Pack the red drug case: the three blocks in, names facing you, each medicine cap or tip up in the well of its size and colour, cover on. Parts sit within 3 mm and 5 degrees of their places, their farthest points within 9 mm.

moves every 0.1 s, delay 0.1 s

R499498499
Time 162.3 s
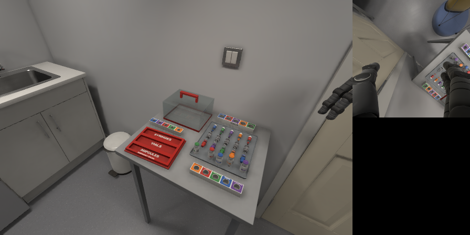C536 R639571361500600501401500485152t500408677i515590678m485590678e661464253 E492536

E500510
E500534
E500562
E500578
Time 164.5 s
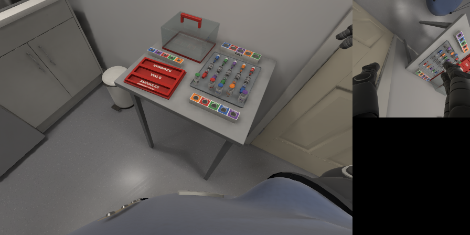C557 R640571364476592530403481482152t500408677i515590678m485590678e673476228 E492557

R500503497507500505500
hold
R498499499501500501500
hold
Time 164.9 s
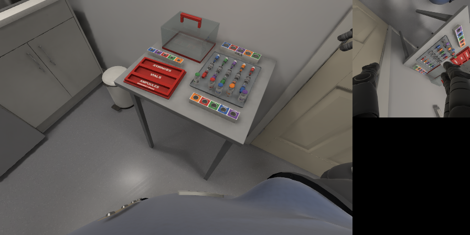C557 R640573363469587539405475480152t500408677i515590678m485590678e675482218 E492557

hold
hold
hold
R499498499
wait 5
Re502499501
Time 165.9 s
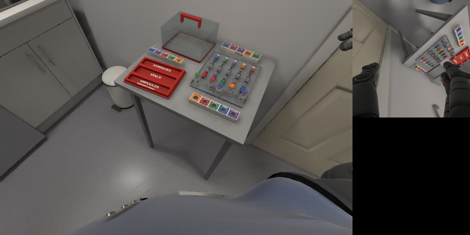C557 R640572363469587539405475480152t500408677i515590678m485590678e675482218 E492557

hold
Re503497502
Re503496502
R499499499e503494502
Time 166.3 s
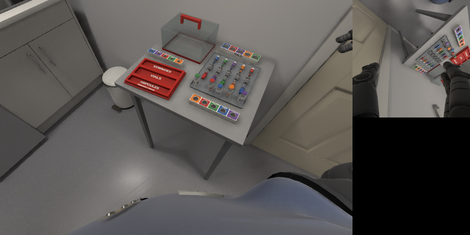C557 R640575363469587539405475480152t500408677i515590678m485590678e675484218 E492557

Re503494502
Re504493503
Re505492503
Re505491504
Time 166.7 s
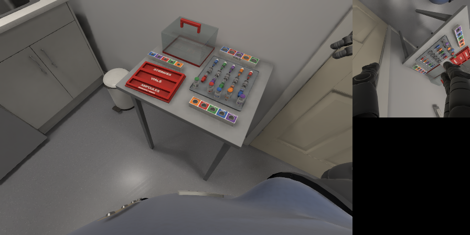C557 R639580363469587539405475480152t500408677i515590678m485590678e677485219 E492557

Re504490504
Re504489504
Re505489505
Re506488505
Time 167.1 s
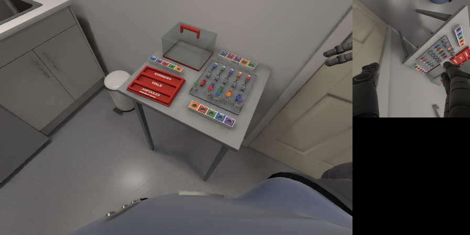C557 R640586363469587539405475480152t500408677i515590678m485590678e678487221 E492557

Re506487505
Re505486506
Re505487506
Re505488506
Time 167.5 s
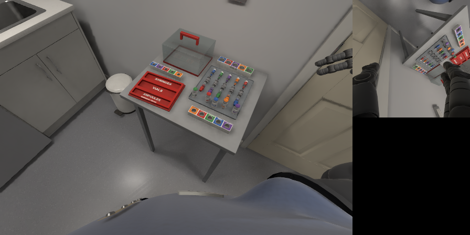C557 R639596363469587539405475480152t500408677i515590678m485590678e680491223 E492557

Re505488506
R499498498e505487506
Re505486506
Re505486507
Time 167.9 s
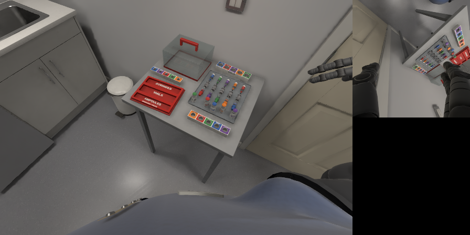C557 R639604363469587539405475480152t500408677i515590678m485590678e682493225 E492557

Re505487508
Re505487508
R499498499e505487508
Re505487508
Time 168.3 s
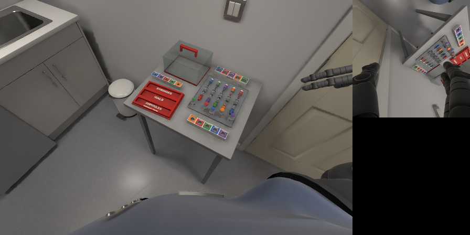C557 R639614363469587539405475480152t500408677i515590678m485590678e684496228 E492557

Re505487508
Re504487508
Re504488508
R498498499e504489508
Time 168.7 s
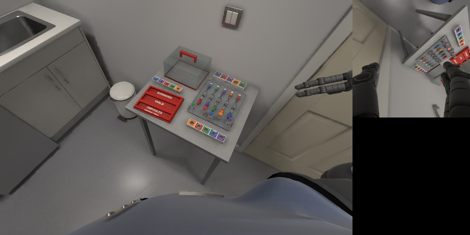C557 R639624363469587539405475480152t500408677i515590678m485590678e685501231 E492557

Re504489508
Re504489507
Re504490507
Re504490507
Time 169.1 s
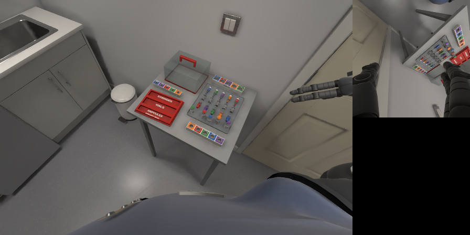C557 R639631363469587539405475480152t500408677i515590678m485590678e687503235 E492557

R499498498e503491507
Re503493505
R499497499e502495504
Re502496504
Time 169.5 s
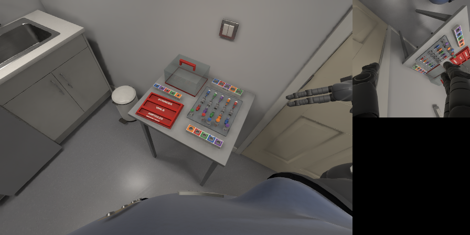C557 R639639363469587539405475480152t500408677i515590678m485590678e688507237 E492557

hold
hold
Re501499502
hold
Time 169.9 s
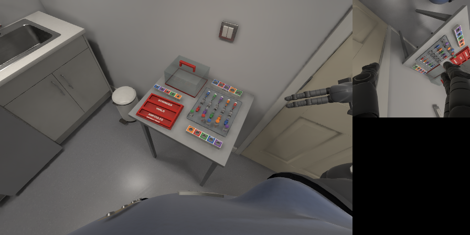C557 R639640363469587539405475480152t500408677i515590678m485590678e688507238 E492557

hold
hold
hold
hold
B501504497
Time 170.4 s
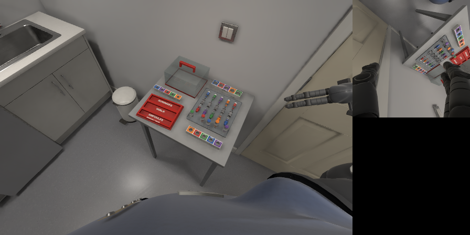C557 R639641363469587539405475480152t500408677i515590678m485590678e688508238 E492557

B502512490
B504521482
B506529474
B508537467
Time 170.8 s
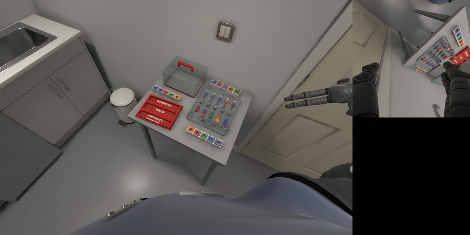C557 R638642363469587539405475480152t500408677i515590678m485590678e687507238 E492557

B510545461
B512552454
B513558449
B514562445
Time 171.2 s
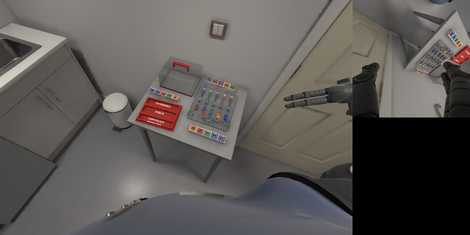C557 R638641363469587539405475480152t500408677i515590678m485590678e690507242 E492557

B515566443
B516568440
B516569439
B516569439
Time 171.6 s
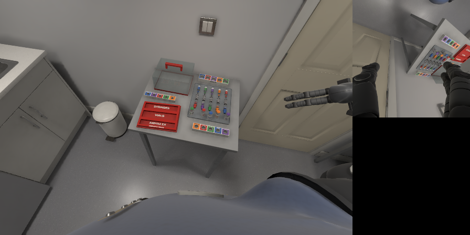C557 R639641363469587539405475480152t500408677i515590678m485590678e688508239 E492557

B516568440
B516566442
B514561446
B513556451
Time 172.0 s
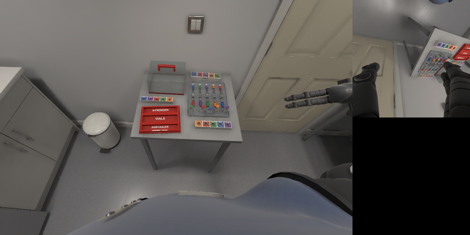C557 R639641363469587539405475480152t500408677i515590678m485590678e692508243 E492557

B511551456
B510544461
B508536468
B506528476
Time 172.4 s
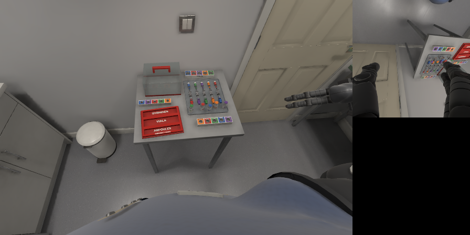C557 R640641363469587539405475480152t500408677i515590678m485590678e691508241 E492557

B504519484
B502510492
hold
hold
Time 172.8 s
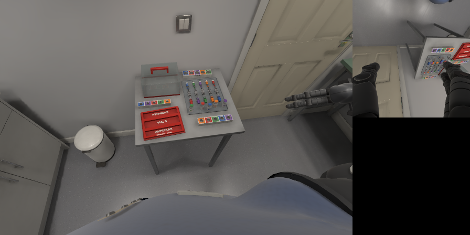C557 R640641363469587539405475480152t500408677i515590678m485590678e690508239 E492557

hold
hold
hold
Rt500498499i500502499m500502499
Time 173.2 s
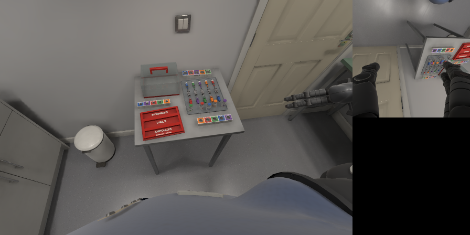C557 R639641363469587539405475480152t500408677i515590678m485590678e688508238 E492557

Rt500490494i500510495m500510495
R500499499t500480487i500520488m500520488
Rt500477483i500524484m500524484
Rt500481486i500519487m500519487
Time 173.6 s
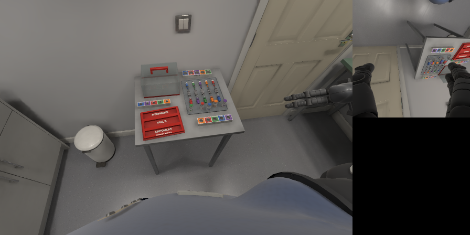C557 R639641363469587539405475480152t500394668i515604671m485604671e689508238 E492557

Rt500490491
Rt500497496
hold
hold
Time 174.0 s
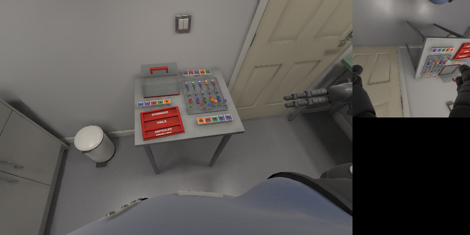C557 R639641363469587539405475480152t500381656i515618661m485618661e688508238 E492557

R497499499
R493499500
R482502502
R467507504
R454513506497500498500
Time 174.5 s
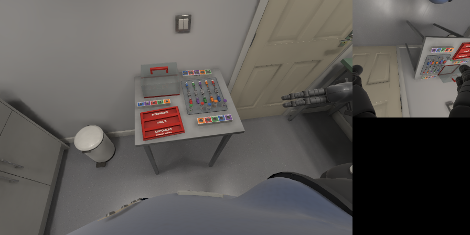C557 R637642363469587539405475480152t500381656i515618661m485618661e689509240 E492557

R448518507494500495500
R448519508493500494500
R455516507493500494500
R461513506493500495500
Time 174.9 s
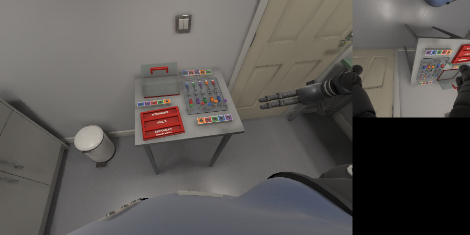C557 R616649366474591533404479482152t500381656i515618661m485618661e693524256 E492557

R464512505494500495500
R464513504494500495500
R465512504493500494500
R466512505493500494500
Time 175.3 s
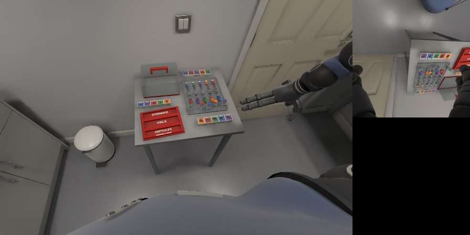C557 R601656368480595525403484483152t500381656i515618661m485618661e692548274 E492557

R471510505495500495500
R478507502496500497500
R484504501497500497500
R486504500497500497500
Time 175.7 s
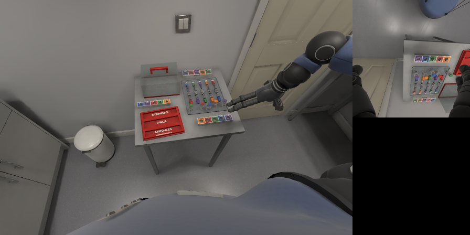C557 R589660370486597518402488484152t500381656i515618661m485618660e687570291 E492557

R485504501497500498500
R484505501497500498500e490511520
R484505502497500497500e491502523
R485504502498500497500e491495523
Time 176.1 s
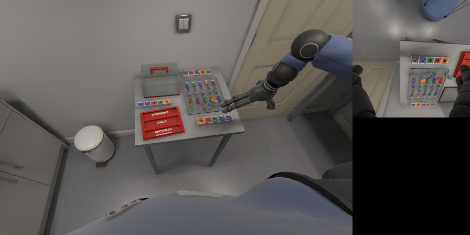C557 R583663371488598514402491485152t500381656i515618661m485618660e681578301 E492557

R485504501498500498500e491491522
R484504501497500498500e490490524
R483505501497500498500e487491526
R483505502497500497500e487490527
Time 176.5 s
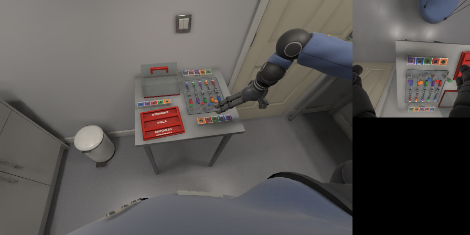C557 R577665372492599510401493485152t500381656i515618661m485618661e676576312 E492557

R483505502497500497500e487491526
R483505502497500498500e485493525
R482505501497500498500e485494524
R475510502496500497500e478494533
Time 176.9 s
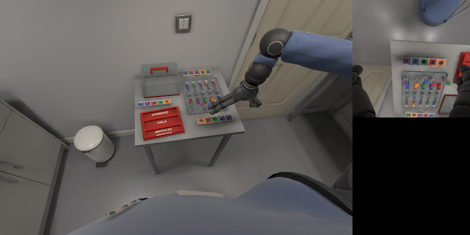C557 R571668373495600506401496486152t500381656i515618661m485618660e670572324 E492557

R463520504496500497500e464494546
R462526505497500497500e463492545
R476526503498500498500e476493528
R492520500e491495510
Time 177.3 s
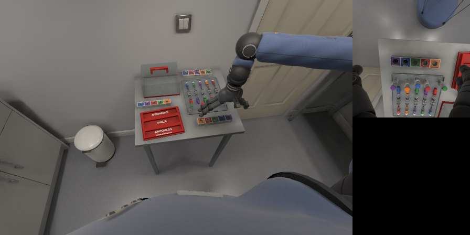C557 R557677375500600501401500486152t500381656i515618661m485618660e656569342 E492557

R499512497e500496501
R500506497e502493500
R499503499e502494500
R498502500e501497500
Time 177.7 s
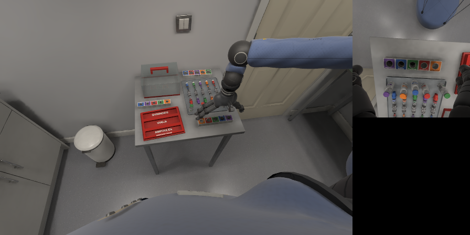C557 R556684375500600500401500486152t500381656i515618661m485618660e653567345 E492557

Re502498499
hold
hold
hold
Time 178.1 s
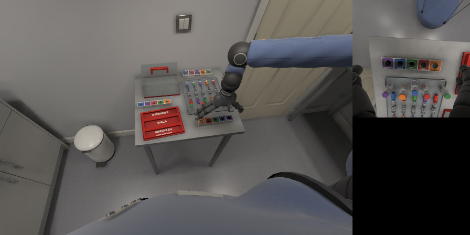C558 R555684375500600500401500486152t500381656i515618661m485618660e653566346 E492557

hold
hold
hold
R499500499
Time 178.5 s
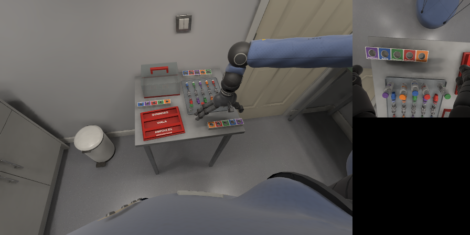C557 R555684375500600500401500486152t500381656i515618661m485618660e653566346 E492557

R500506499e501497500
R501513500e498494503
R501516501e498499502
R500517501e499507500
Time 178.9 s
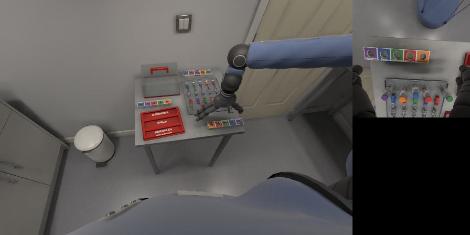C557 R556687375500600500401500486152t500381656i515618661m485618660e652564347 E492557

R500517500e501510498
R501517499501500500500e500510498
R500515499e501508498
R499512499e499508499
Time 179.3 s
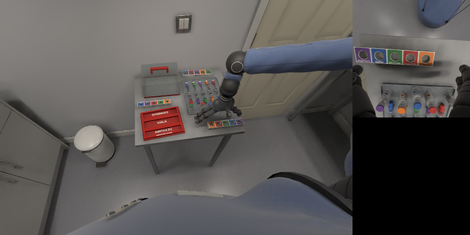C557 R556696375500600500401500486152t500381656i515618661m485618660e651567347 E492557

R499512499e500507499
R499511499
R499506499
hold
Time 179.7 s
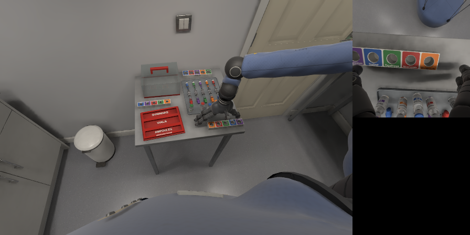C557 R556701376500600500401500486152t500381656i515618661m485618660e650570348 E492557

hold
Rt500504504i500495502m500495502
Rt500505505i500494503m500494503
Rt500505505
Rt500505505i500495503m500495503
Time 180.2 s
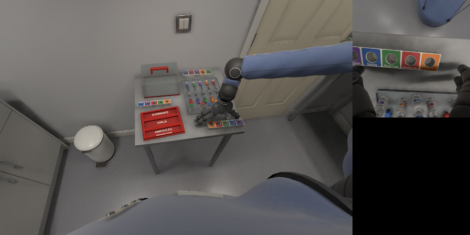C557 R556702376500600500401500486152t500384659i515614663m485614663e650570348 E492557

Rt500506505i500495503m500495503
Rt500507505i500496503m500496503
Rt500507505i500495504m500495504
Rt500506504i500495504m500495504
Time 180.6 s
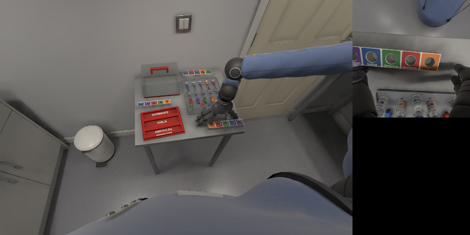C557 R556702376500600500401500486152t500391665i515609666m485609666e650570348 E492557

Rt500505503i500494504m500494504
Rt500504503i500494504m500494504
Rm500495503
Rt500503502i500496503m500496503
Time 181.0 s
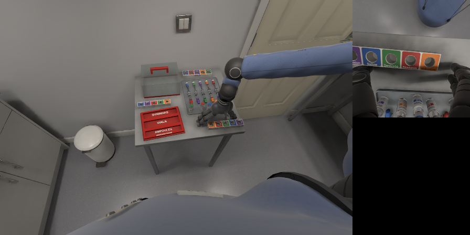C557 R556702376500600500401500486152t500397670i515603670m485603670e650570348 E492557

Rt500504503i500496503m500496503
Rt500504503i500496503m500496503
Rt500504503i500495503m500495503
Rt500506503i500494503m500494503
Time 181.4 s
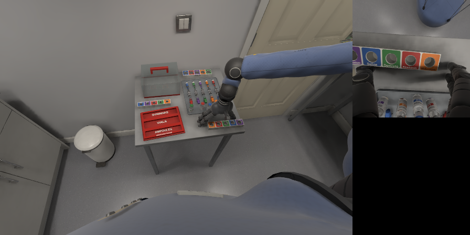C557 R556702376500600500401500486152t500400673i515598674m485598674e650570348 E492557

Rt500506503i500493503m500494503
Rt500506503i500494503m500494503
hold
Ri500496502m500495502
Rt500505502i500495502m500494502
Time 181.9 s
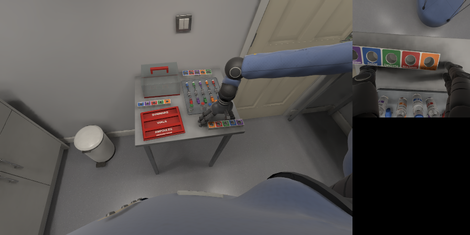C557 R556701376500600500401500486152t500404675i515594677m485594676e650570348 E492557

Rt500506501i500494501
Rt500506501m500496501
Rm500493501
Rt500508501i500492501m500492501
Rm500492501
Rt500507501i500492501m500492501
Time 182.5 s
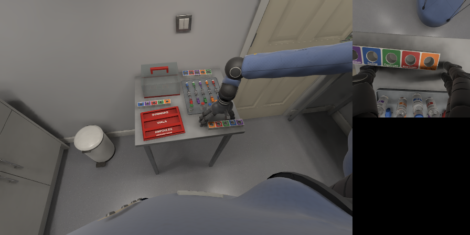C557 R556701376500600500401500486152t500409675i515588677m485588677e650570348 E492557

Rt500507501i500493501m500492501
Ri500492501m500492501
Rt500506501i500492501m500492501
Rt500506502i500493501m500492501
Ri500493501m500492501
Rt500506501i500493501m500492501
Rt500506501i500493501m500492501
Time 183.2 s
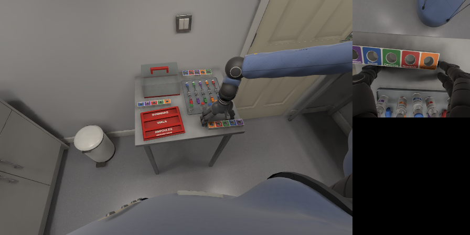C557 R556701376500600500401500486141t500415676i515579677m485579677e650570348 E492557

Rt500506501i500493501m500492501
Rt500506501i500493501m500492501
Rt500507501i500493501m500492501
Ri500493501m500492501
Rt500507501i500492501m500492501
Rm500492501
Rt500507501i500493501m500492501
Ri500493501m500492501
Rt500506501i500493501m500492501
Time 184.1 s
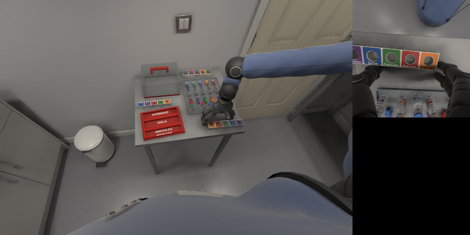C557 R556701376500600500401500486127t500422676i515572677m485571677e650570348 E492557

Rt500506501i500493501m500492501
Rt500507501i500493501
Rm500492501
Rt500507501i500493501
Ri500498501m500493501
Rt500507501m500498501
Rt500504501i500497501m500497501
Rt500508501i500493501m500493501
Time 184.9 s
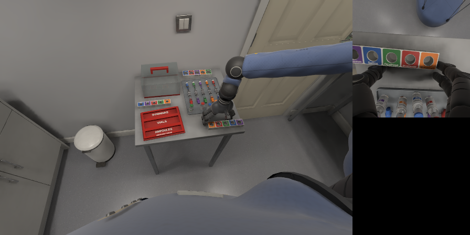C557 R556701376499600500401499486117t500428676i515569678m485566677e650570348 E492557

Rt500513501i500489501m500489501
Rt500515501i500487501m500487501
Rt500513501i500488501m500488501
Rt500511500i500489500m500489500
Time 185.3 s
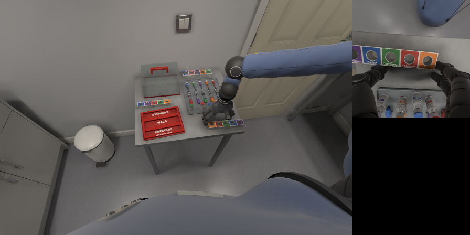C557 R556700376500600501401500486103t500436677i515562678m485560678e650570348 E492557

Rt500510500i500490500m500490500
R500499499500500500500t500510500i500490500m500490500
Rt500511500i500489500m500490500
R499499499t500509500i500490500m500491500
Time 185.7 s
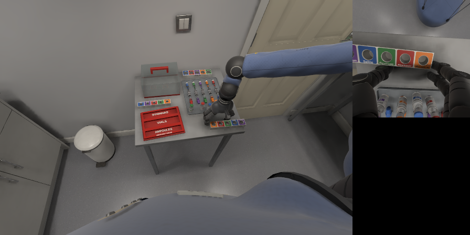C557 R556700376499600501401499486082t500446677i515553678m485549678e650570348 E492557

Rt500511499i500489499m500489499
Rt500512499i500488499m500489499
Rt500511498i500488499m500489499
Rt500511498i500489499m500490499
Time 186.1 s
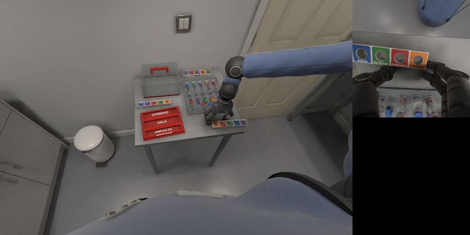C557 R556700376500600501401500486057t500459676i515540677m485537677e650570348 E492557

Rt500509499i500490499m500491499
Rt500493503i500506502m500507503
Rt500456503i500536502m500546502
Rt500425488i500568492m500576490
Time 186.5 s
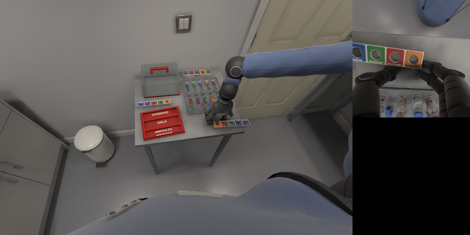C557 R556700376500600500401500486044t500465676i515533677m485531677e650570347 E492557

Rt500429479i500566485m500570485
Ri500544484m500548480
Ri500526487
Rt500493495i500513492
